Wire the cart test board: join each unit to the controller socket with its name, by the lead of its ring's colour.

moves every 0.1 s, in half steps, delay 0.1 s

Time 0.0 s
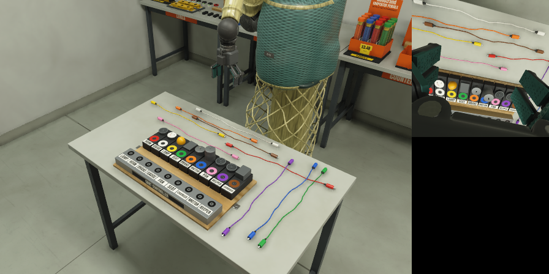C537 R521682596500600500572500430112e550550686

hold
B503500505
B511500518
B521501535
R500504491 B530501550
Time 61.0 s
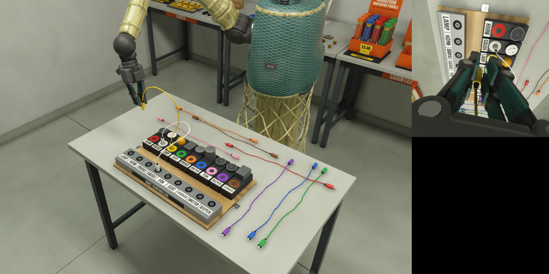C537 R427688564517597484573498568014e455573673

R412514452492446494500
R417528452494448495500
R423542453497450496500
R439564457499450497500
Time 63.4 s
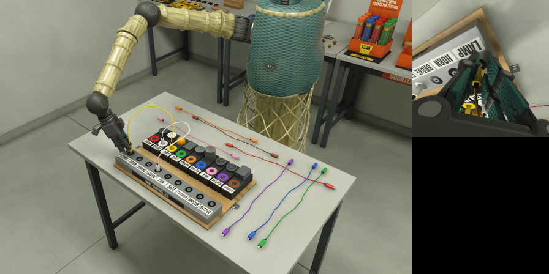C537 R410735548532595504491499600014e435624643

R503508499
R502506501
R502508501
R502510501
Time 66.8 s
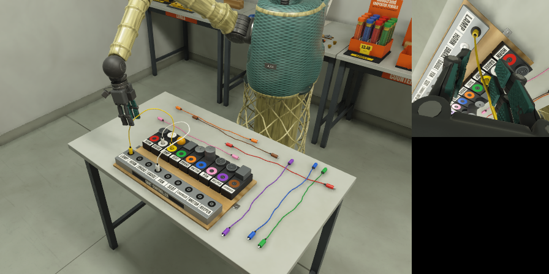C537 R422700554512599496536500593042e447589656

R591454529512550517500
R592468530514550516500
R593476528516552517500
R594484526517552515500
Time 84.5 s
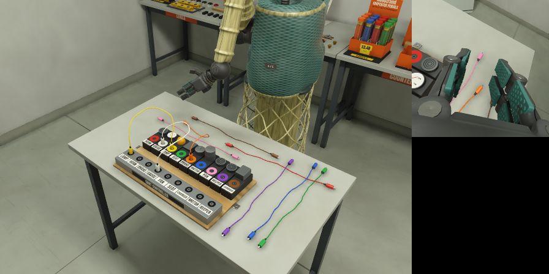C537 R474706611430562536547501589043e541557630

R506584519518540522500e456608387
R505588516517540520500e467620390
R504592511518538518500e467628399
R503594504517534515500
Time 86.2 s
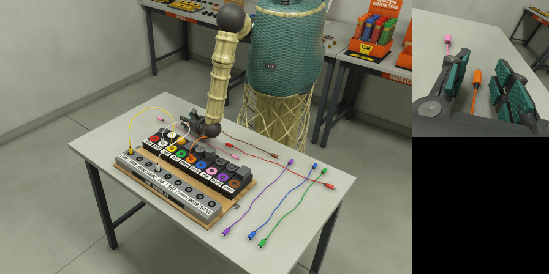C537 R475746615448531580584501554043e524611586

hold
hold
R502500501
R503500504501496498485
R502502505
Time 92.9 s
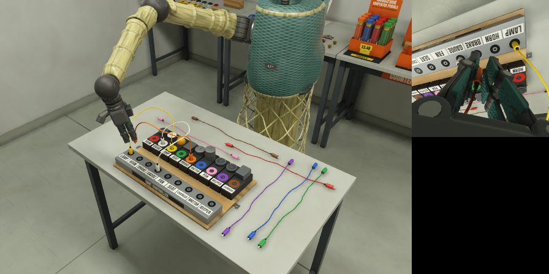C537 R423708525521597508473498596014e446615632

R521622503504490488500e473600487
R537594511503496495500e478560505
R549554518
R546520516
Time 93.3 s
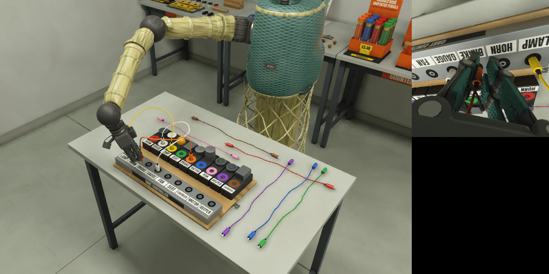C537 R427731525528595512466498594014e442635627

R524504510
hold
R500502500
hold
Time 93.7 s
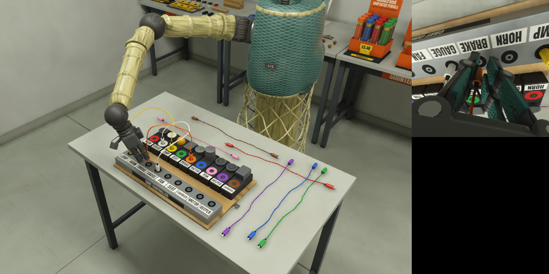C537 R432732527528595512466498594014e441633629

hold
hold
R504498497
hold
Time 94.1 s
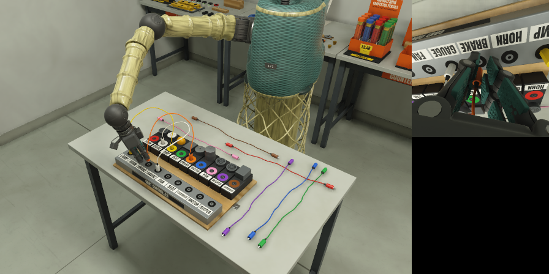C537 R432732527528595512466498594014e441633629

hold
hold
hold
hold
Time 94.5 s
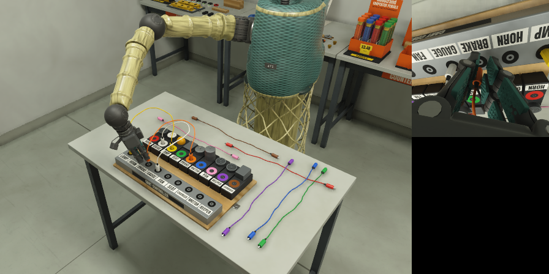C537 R432732527528595512466498594014e441633629

R500506500
R499512502
R501514503
R502510501
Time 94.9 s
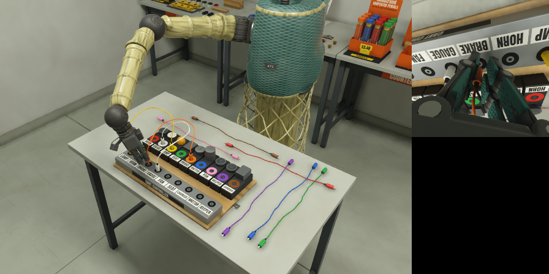C537 R432734527528595512466498594014e441634628

R502508501
R500508500
R500512500
R502518501
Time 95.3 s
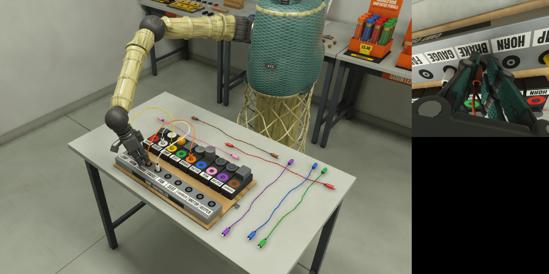C537 R432736527528595512466498594014e441635628

R502520501
R502522501
R502524501
R502520501
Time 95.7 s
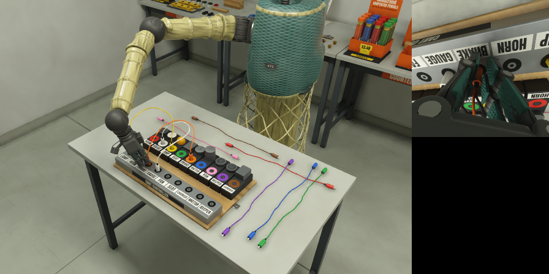C537 R432738527529595512466498594014e440637628

R502522501
hold
R502512501
R502502501
R502500501
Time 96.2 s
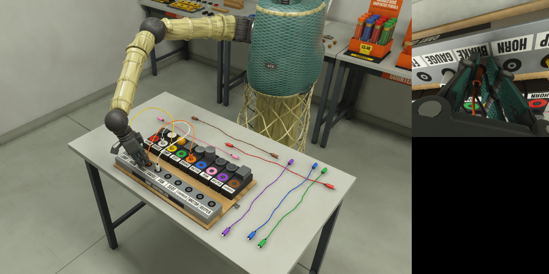C537 R432738527529595512466498594014e440637628

hold
hold
R502500501502500501516
hold
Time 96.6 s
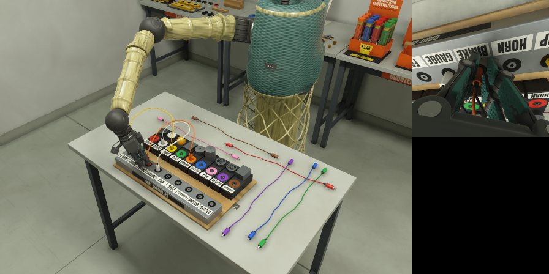C537 R432738527528595512466498594014e440637628

hold
hold
R501478498
R501444498
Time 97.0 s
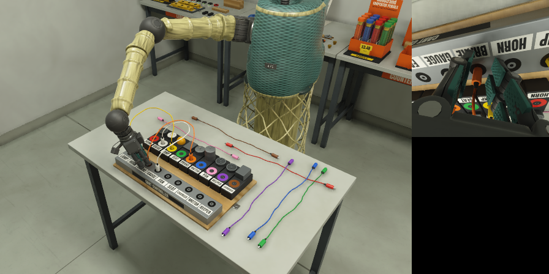C537 R432738527528595513466497594030e441637628

R503408499498500499500
R502384501
R502378501498500499500
R500382500
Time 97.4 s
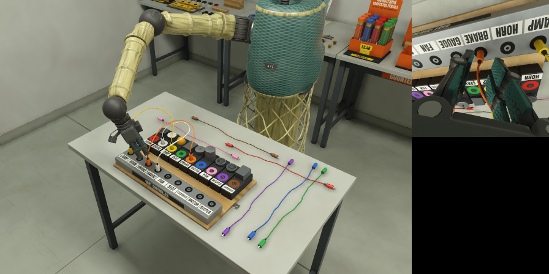C537 R432721527528595512466498594030e441628631

R500400500
R503422499498500499500
R503450499
R500478500
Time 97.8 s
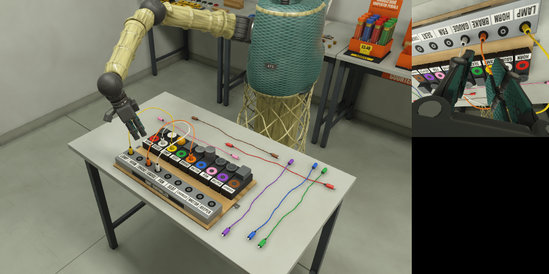C537 R432699527529595510467500594030e442618635

R501496498
hold
hold
hold
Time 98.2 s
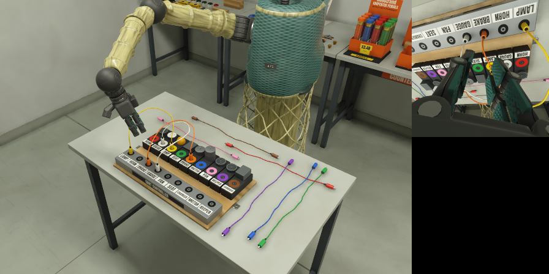C537 R432696527529595510467500594030e442617635

R502500501
hold
R500502500
hold
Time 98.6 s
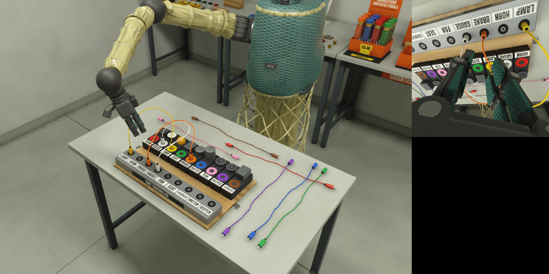C537 R432696527529595510467500594030e442617635

hold
hold
R502496501e505490498
R502486501e505480498
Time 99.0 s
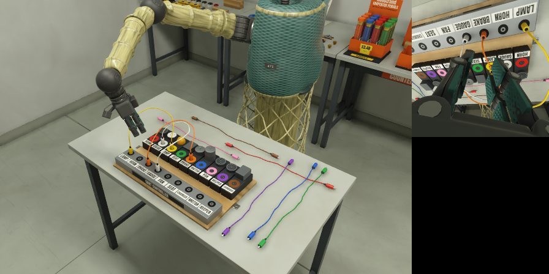C537 R432696527529595510467500594030e442618635

R503470499e503470499
R502456501e500460500
R502446501e502454501
R502452501e500458500
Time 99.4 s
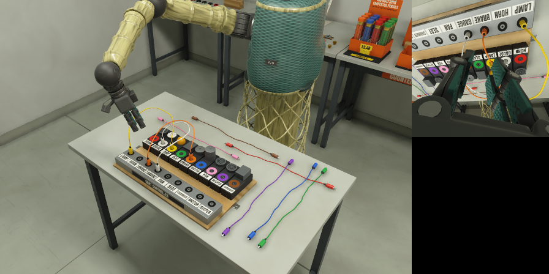C537 R432689527529595510467500594030e443611635

R500458500e500462500
R500462500e500464500
R502464501e500466500
R502466501e500466500
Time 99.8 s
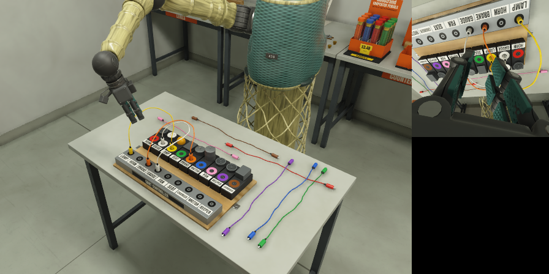C537 R432680527529595510467500594030e443602635

R503468499e499466497
R503462499e499462497
R500458500e500460500
R500458500e500462500
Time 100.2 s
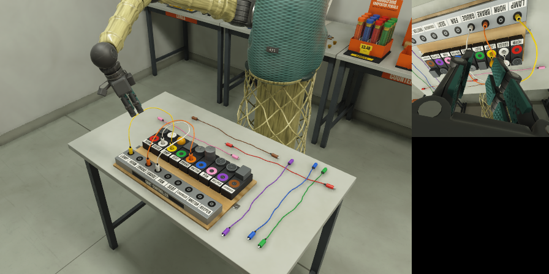C537 R432672527529595510467500594030e443595635

R502466501e498464499
R502478501e499470497
Re499484497
hold
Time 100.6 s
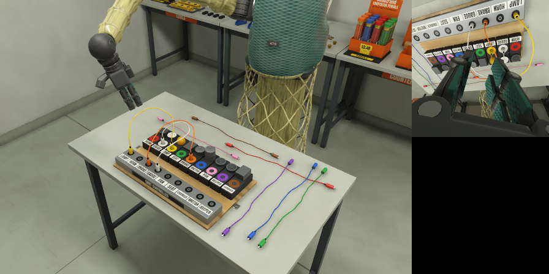C537 R432666527529595510467500594030e443587635

hold
hold
hold
B500500502
B500500510
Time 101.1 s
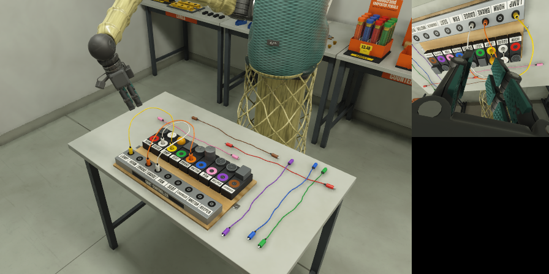C537 R432666527529595510467500594030e443586635

B500500523
R506500496 B500500538
R510500494 B500500550
R510498494502498501500 B500500560
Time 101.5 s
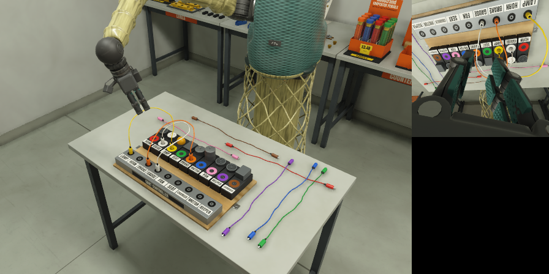C537 R443666517529595512461500592030e447586625

B500500567
B500500573
B500500573
B500500570
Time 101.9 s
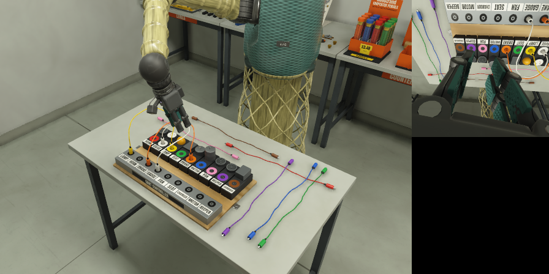C537 R483666489525595518442500582030e465587595

R502498501 B500500565
B500500556
R498498504 B501500545
B501500532
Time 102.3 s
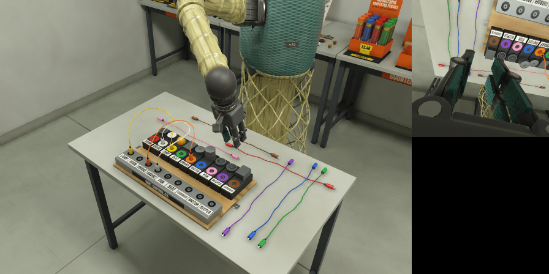C537 R526666470521595523428499569030e488587571

B500500518
R495498502
R494498504
R496498503
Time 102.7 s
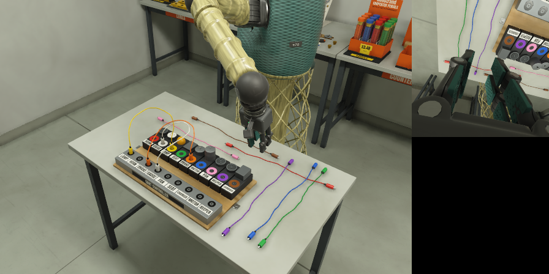C537 R540666465519595524423499564030e496587564

hold
hold
hold
hold
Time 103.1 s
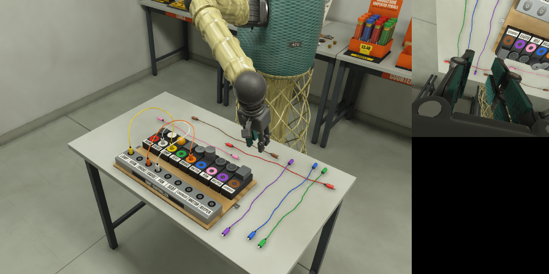C537 R539666465520595524423499564030e495587564

hold
hold
hold
R520478514493492505500
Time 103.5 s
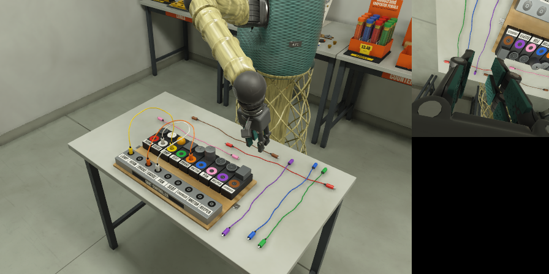C537 R539666465520595524424499564030e495587565

R540460528485482513500
R562460546476474517500
R575476557468466520500
R577486560463462520500
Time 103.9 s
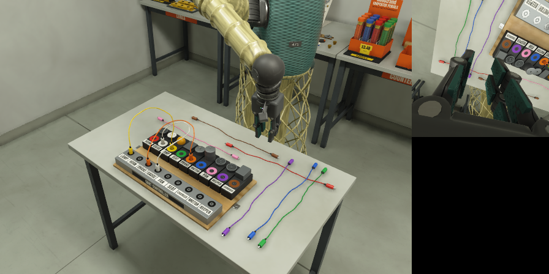C537 R549660473507599513415500552030e495577569

R574488559465462516512
R570490557464460514500
R568490556462458510500
R567490558461456507500
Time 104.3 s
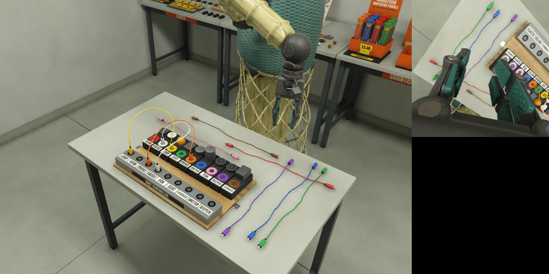C537 R564658485496599485403499525042e495561579

R567492558462456504500
R563494558462456499500
R559496556463454498500
R558498558465452494500
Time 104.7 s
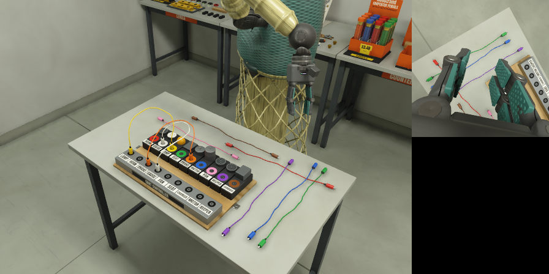C537 R578656498504590456400500491042e494550589

R558502558467450490500
R557510557469450487500
R551520554471448486500e422564495
R547530550473446482500
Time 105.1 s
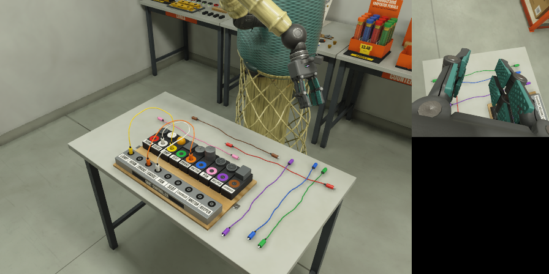C537 R591658511529575441411499455042e488549595

R542540545477446480500
R538550541479446479500
R535556537482444478500
R530564530486442478500
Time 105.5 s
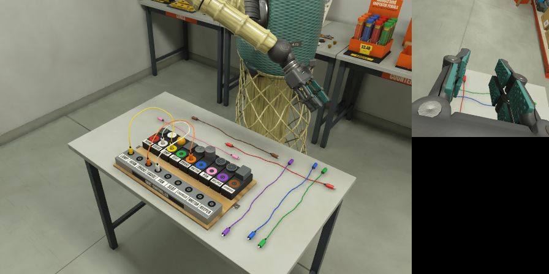C537 R601667522562559449436500423042e469573590

R523570525488442479500
R519578520492442480500
R515582514494444481500
R515586510497442483500
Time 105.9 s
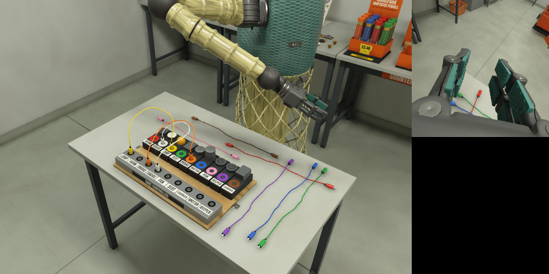C537 R606682528586545478475500403042e460596585

R514588507501442485500
R513592504502442487500
R512594504501444489500e575562430
R512596504502444492500e586564429
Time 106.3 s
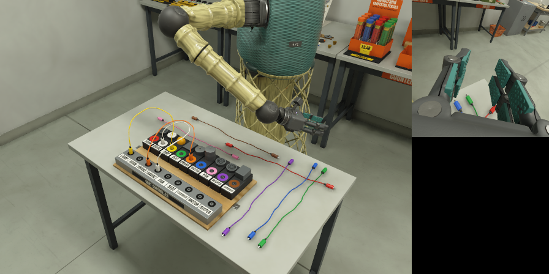C537 R609701530592536517519500402042e470609572

R512598504503446495500e597570430
R512600504502448496500
R510604503501450498500
R508604502501454498500
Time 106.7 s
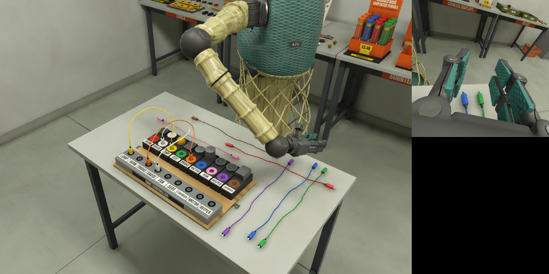C537 R611723531579532553556500417042e490624557

R506600501500462500500
R506586501500474500500
R504564500500486500500
R502536501499494502500
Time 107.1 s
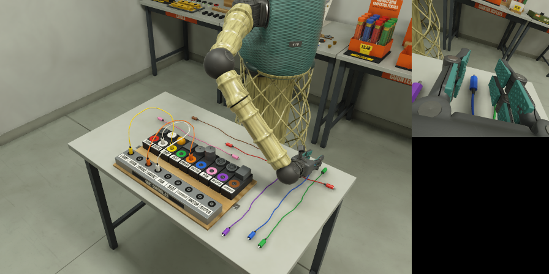C537 R612743531563530571575500434042e512640549

R501510503499498502500
hold
R500500500
hold
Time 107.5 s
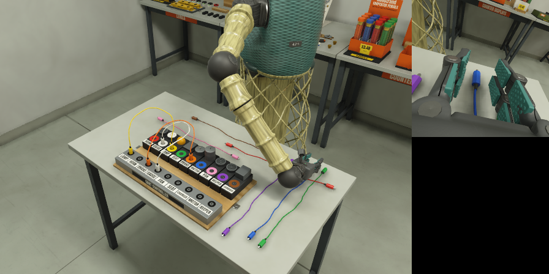C537 R612745531561531573576500435042e515643548

R504502502500494500500
R506506505500488500485
R507508504498490499500
R505510503
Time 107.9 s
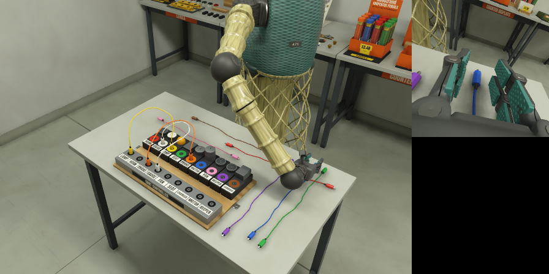C537 R613746532558531576580500439036e518644548

R502510501e499510502
R501512503e496514503
R503510504
R507508504
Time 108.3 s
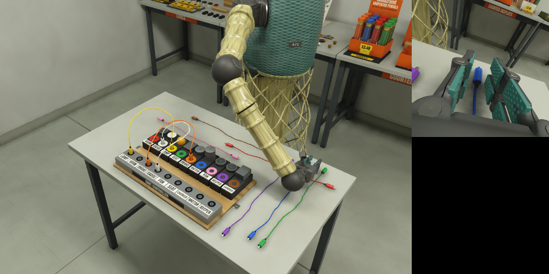C537 R613749532557531576580499440027e519647548

R507508504
R506508505
R506510505
R506508505
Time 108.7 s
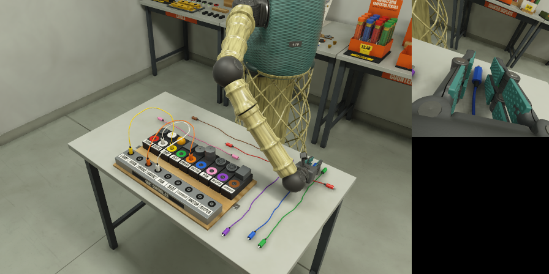C537 R614751533557531576580499440027e520648548

R500500500
hold
hold
hold
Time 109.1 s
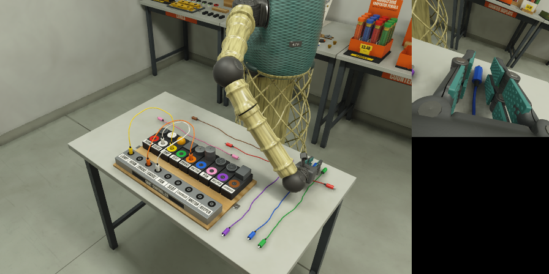C537 R614751533557531576580500440027e520648548

hold
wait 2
R502498501500500500473
hold
hold
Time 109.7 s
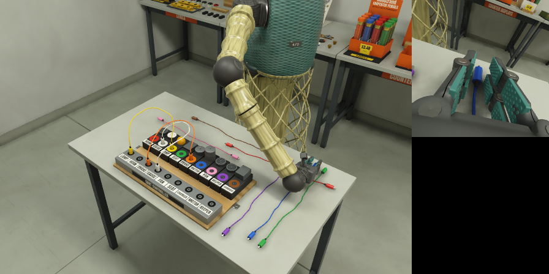C537 R615751533557531576580500440016e520648548

hold
R500492500
R500456500
R500424500
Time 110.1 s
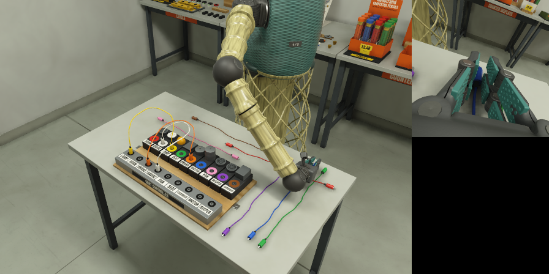C537 R615749533557531576580500440014e520648548

R499440502
R501476503
hold
R501502498
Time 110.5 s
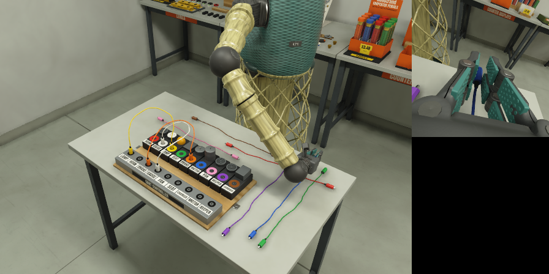C537 R615739533557531576580499440014e517639548

hold
hold
R496464503496506503500
R490430506493514505500
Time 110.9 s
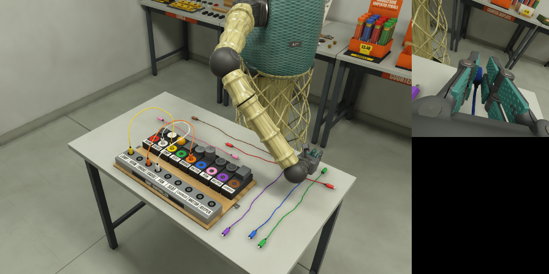C537 R615739533557531576580500440014e517639548

R470410516488522512500e412396530
R450410529486528515500
R431422535485534517500
R420442541487538518500
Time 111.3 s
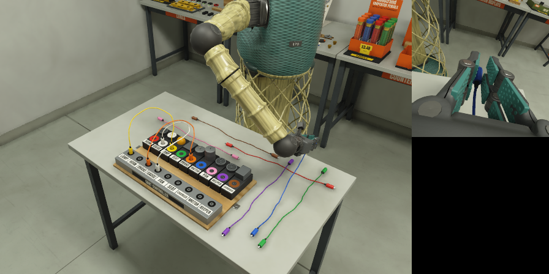C537 R607720537567543560567500426014e500619554

R415464545488540521500
R413478546486540524500
R413486542487542527500
R415490532490542529500
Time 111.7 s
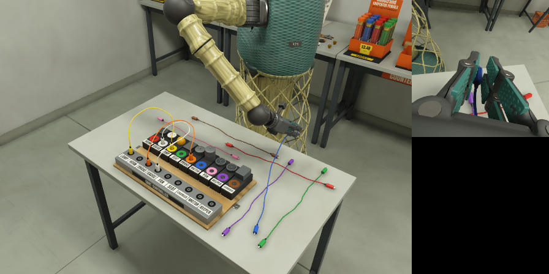C537 R588713547573560533541499409014e476597571

R416492521493544532500
R417492510495546533500
R421492501497548534500
R423494493500550536500
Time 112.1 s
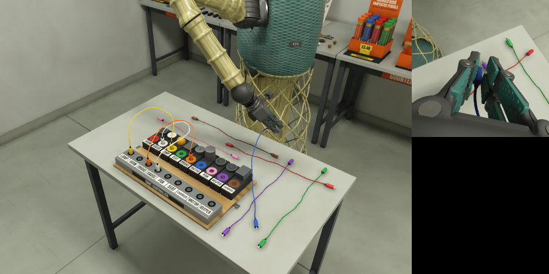C537 R570712551565576505507500400014e469577587

R425494485504550538500
R427494477506550537500
R428496469509550536500
R430498466512550535500
